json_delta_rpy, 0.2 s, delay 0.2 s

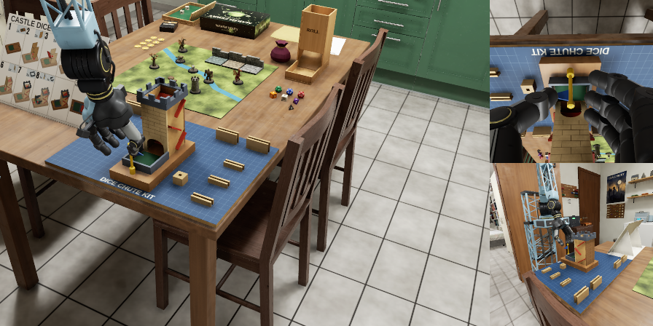R 491 -190 151, 32 -2 -95, 15 99 3, 36, tips 0 -31 176, 30 31 178, 0 28 178, -30 30 178. Base. Camera -424 -832 855, 78 27 -57, 35 -93 5

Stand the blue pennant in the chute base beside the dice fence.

{"arm": {"position": {"x": -1.2, "y": 0.4, "z": 13.5}, "rotation": {"roll": 0.2, "pitch": 0.4, "yaw": -0.1}}}
